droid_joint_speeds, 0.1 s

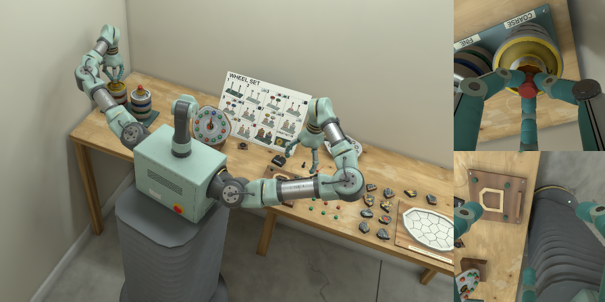R joints 143 63 -113 116 -104 128 16, 353 -331 312, 0 1 -100, -99 17 0, 110, tips 0 -63 147, 54 31 147, -54 31 147. L joints 123 75 -116 59 -129 123 50, 403 677 188, 0 0 -100, -36 93 0, 14, tips 0 14 146, 15 -5 145, -13 -8 145. Torso joints 362. Base. Camera -794 -585 1409, 64 32 -70, 53 -84 10

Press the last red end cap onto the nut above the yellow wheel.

[0.00, -0.01, 0.00, 0.00, 0.00, 0.00, 0.00, 0.23, 0.000, 0.000, 0.000, 0.000, 0.000, 0.000, 0.000, 0.000, 0.000, -0.01, -0.01, 0.00, -0.01, 0.01, 0.00, -0.01, 0.99, 0.000, 0.062, 0.021, 0.071, -0.030, 0.030, -0.070, -0.040, 0.030, 0.000, 0.000, 0.000, 0.00]
